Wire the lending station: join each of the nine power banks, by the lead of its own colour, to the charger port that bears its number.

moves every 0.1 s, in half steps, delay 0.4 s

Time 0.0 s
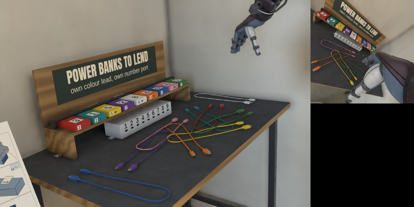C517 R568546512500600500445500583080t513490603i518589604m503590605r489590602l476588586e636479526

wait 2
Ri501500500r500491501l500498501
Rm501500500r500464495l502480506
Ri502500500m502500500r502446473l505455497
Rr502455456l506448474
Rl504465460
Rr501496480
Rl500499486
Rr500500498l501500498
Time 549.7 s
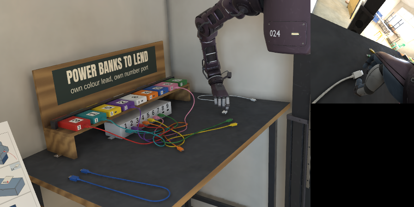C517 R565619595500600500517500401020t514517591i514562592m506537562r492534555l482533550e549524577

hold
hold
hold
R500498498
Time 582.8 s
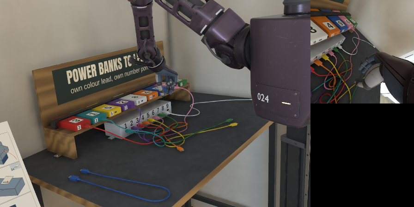C517 R503582541500600500563500578022t512522604i520556605m506556605r492534555l482533550e502482489

hold
hold
hold
hold
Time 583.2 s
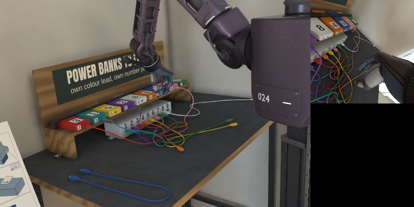C517 R500581536500600500562500579022t512522604i520556605m506556605r492534555l482533550e509478493

hold
R502502498
R504502497
hold
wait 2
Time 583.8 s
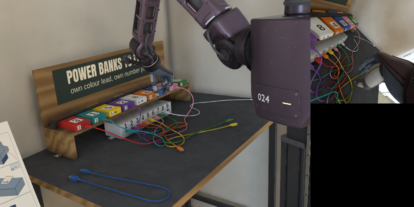C517 R500581536500600500562500579022t512522604i520556605m506556605r492534555l482533550e509478493

B502500504
B507501515
B515503531
B522505546
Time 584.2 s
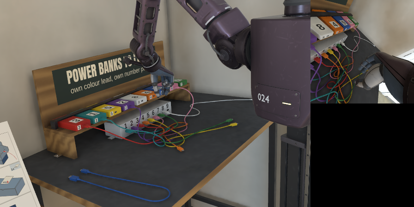C517 R500581536500600500562500579022t512522604i520556605m506556605r492534555l482533550e509478493

B528507558
B532508566
B534508569
B532507566
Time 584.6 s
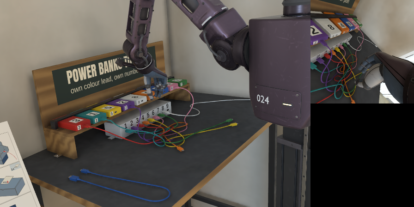C517 R488581524500600500555500584022t512522604i520556605m506556605r492534555l482533550e500478482

B529507561
B525506552
B518504538
B511502522
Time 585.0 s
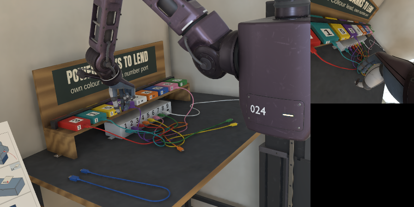C517 R462581491500600500537500593022t512522604i520556605m506556605r492534555l482533550e483478453

hold
hold
hold
hold
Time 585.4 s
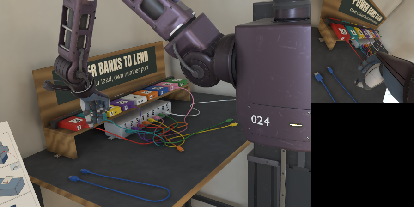C517 R451581469500600500525500597022t512522604i520556605m506556605r492534555l482533550e475478434

hold
R493510497500504500500e491512518
R484524498500508500500e481524535
R470542501500514500500e469544551
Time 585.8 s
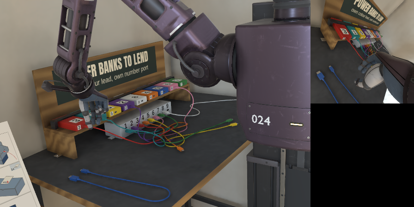C517 R451581470500600500525500597022t512522604i520556605m506556605r492534555l482533550e476478434

R457556498500520500500e457564549
R449568498500522500500e449578534
R447574496502524502500e447588524
R457574497500520502500e457584521
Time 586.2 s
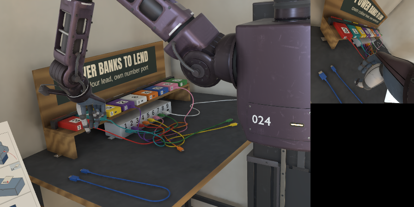C517 R447586470500600500531500595022t512522604i520556605m506556605r492534555l482533550e472483440

R473568498500512502500
R488552500500506502500
R498532498
R502516498
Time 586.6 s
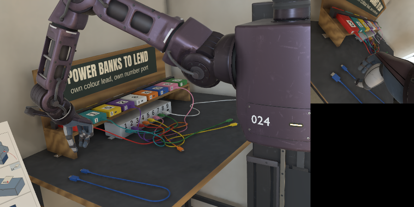C517 R436601470501600500546500589022t512522604i520556605m506556605r492534555l482533550e462500446

hold
hold
hold
hold
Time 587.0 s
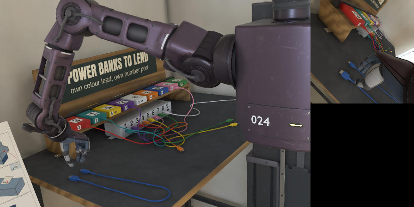C517 R435610470500600500548500587022t512522604i520556605m506556605r492534555l482533550e458508448

hold
R502496500
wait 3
R496512503500502500500
R491528505500504500500
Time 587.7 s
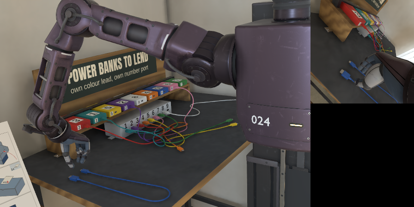C517 R435609470500600500548500588022t512522604i520556605m506556605r492534555l482533550e459508448

R487540508500506500500
R489544508500506500500
R495538505500504500500
R500530500
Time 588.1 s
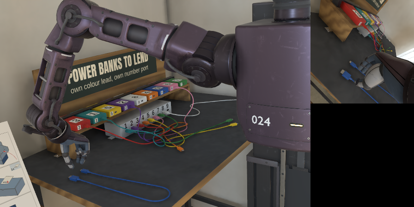C517 R434612470500600500549500587022t512522604i520556605m506556605r492534555l482533550e458511449

R502520498
R502514500
hold
hold
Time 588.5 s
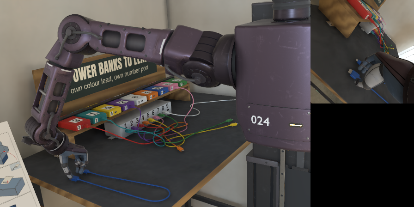C517 R432620472500600500552500585022t512522604i520556605m506556605r492534555l482533550e456520452

hold
hold
R502500498t500504500i500496500m500495500
hold
hold
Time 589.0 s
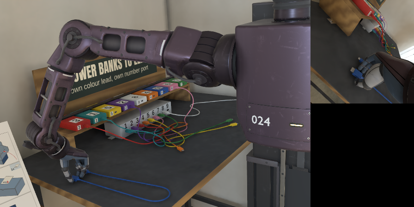C517 R432622472500600500552500585022t512522604i520556605m506556605r492534555l482533550e456522453

Rt500504500i500496500m500495500
Rt500504500i500496500m500495500
Rt500505500m500495500
Rt500500499i500496500m500501500
Rt501510497i500497499m499496498
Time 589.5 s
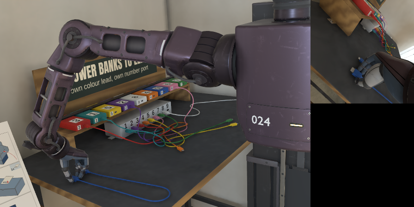C517 R432622471500600500552500585015t512524604i520552605m506551605r492534555l482533550e456522453

Rt502518494i499494497m499492496r500500498l500500498
Rt503525491i498491496m499489495l501500498
Rt502523492r500500497
Rl501501498
Rr500500498l501500498
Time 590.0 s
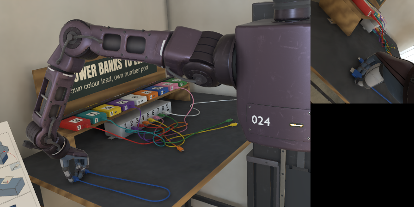C517 R432622472500600500552500585012t512524604i520549605m505549605r492534555l482533550e456522453

Rr500500498
Rt502521492i498490496r500500498l500500498
hold
Rr500500498l500500498
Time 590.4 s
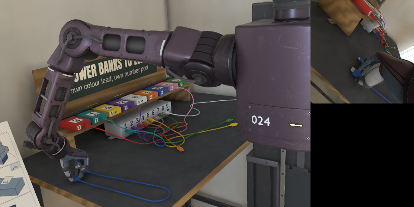C517 R432622472500600500552500585010t513526604i520550605m505549605r492534552l483533547e456522453

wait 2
R502488500t501521492i499490496r500501498l500501499
R504472499
R508448497
R516432496500502500500
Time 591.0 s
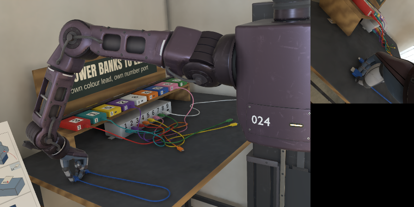C517 R432622472500600500552500585010t513526604i519550605m505549605r492534549l482533544e456522453

R541430506
R569440516500504500500
R589454523500506500500
R597466528500506498500
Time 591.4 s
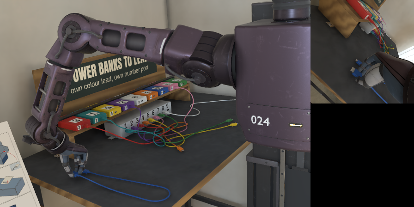C517 R433615471500600500552500585010t512526604i519550605m505549605r492534548l482534544e458512450

R599472527502504498500
R599474527502504498500
R595474524500506498500
R584476521e511476482
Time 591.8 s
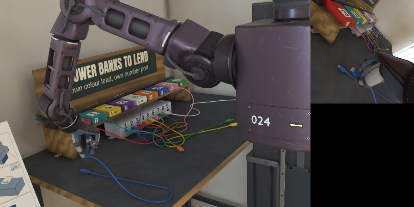C517 R447603475499600500555501584010t512526604i519550605m505549605r492534548l482534544e464497448

R563482517500504500500e503486483
R540488510e500494490
R521496503m499488494r499501499l500501499e500500498
R506498499502500498500e500502502
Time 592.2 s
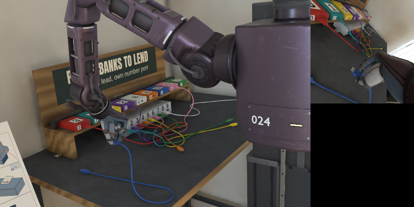C517 R468598481500600499558501582010t512526604i519550605m505549605r492534548l482534544e468490444

hold
hold
R502500500 B499500500
B495500500
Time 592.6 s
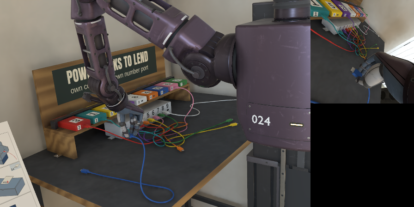C517 R475596483500600499559501581010t512526604i519550605m505549605r492535547l482535543e468489443

B487500500
B477501500
B468501500
B459502500
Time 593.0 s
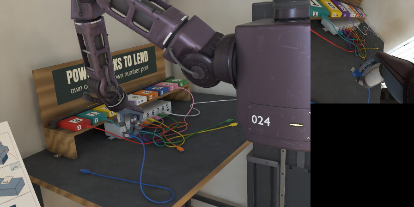C517 R475596483501600500559500581010t512526604i519550605m504549605r491535547l482535543e468489444

B452502499
B446502499
B441501500
B438502500
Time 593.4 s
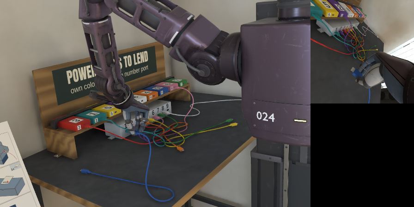C517 R482596492501600500559499581010t512526604i519550605m504549605r491535547l482535543e476489454

B435502500
B435502500
B435502500
B438502499
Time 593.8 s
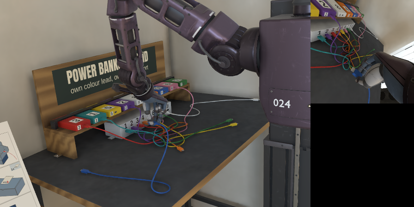C517 R497596511501600500559500581010t512526604i519550605m504549605r491535547l482535543e492489474

B440502500
B445502500
Rt500521492r500501500 B452502500
B458501500
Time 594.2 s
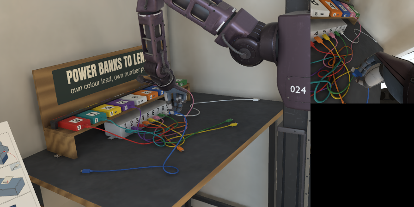C517 R515596534501600500559500581010t512526604i519550605m504549605r491535547l482535543e509489496

B466501500
B475501500
B485501500
B494500500
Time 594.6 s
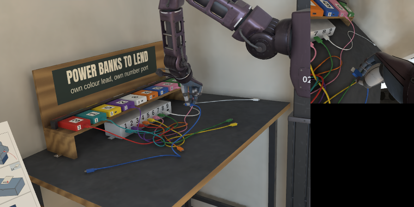C517 R529596552500600500559500581010t512526604i519550605m504549605r491536547l482535543e523489513

hold
hold
hold
hold
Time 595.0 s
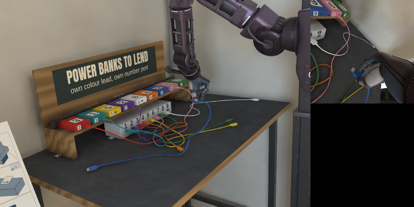C517 R535596560500600500559500581010t511526604i519549605m504549605r491536547l482535543e528489519

hold
hold
hold
R500504510
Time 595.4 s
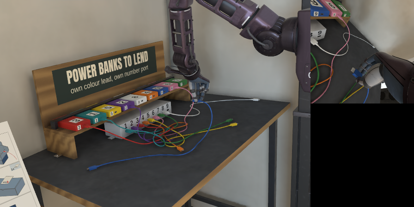C517 R534596559501600500559500581010t511526604i519549605m504549605r491536547l482535543e527489519

R500510524
R500520542500502500500
R499528559500504502500
R497536571500504502500
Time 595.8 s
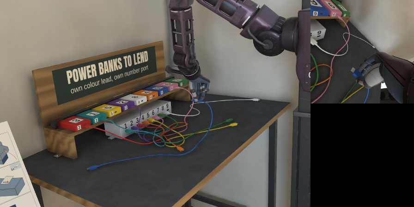C517 R535596560501600500559500581010t511526604i519549605m504549605r491536547l482535543e527489520

R495540576t502521493
R489546562502502500500
R483548545
R484538527
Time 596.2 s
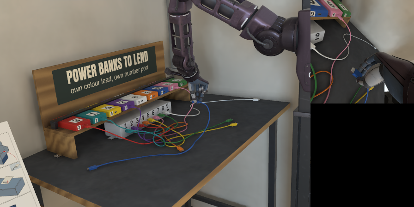C517 R534601570500600500560500580010t511526604i519549605m504549605r491536547l482535543e526496529

R488524514
R495510505500500502500
hold
hold
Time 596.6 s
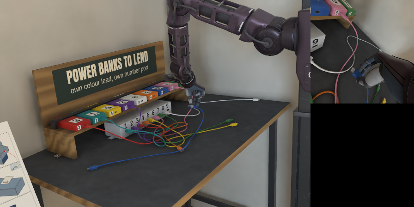C517 R531611583500600500561500579010t511526605i519549605m504549605r491536547l482535543e525507537

hold
hold
hold
R499498496
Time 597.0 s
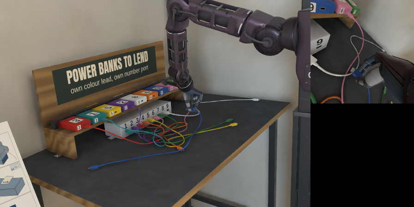C517 R530613584500600500562500579010t511526605i519549605m504549605r491536547l482535543e525508538

Rt503521492i499491497
hold
hold
hold
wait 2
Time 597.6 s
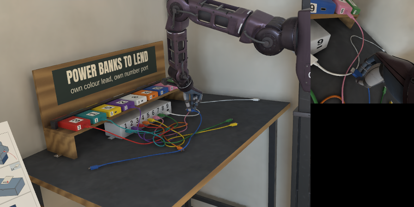C517 R530613584500600500562500579010t512526605i519550605m504549605r491536547l482535543e524508538

R489502506
R476504518502502498500
R460508530503502495500
R448510540506502497500
R449512538504502497500
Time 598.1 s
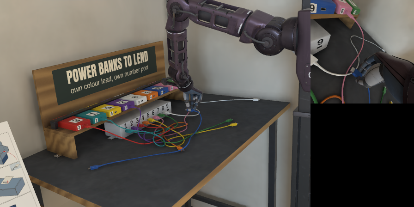C517 R530613584500600500561500579010t512526604i519550605m504549605r491536547l482535543e525508539

R458514531504502499500
R471510521
R482504513
R491500505500500500500
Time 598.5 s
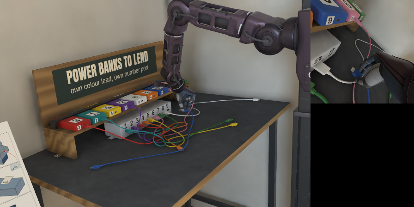C517 R521615592502600502563497578010t512526604i519550605m504549605r491536547l482535543e525515543

hold
hold
hold
hold
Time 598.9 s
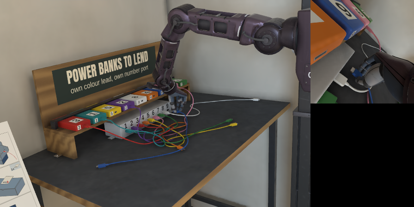C517 R515617596503600503563496577010t512526604i519550605m504549605r491536547l482535543e525520545

R494498503t501521492i499490496
R489498508
R487500508
R487500508
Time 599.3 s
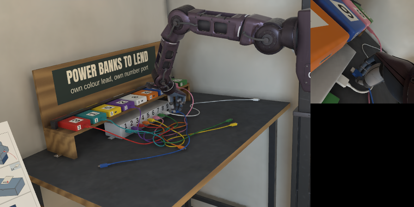C517 R514617596503600503563496577010t512526604i519550605m504549605r491536547l482535543e525520545

R489498506
R491498505
R493498505
R494498503
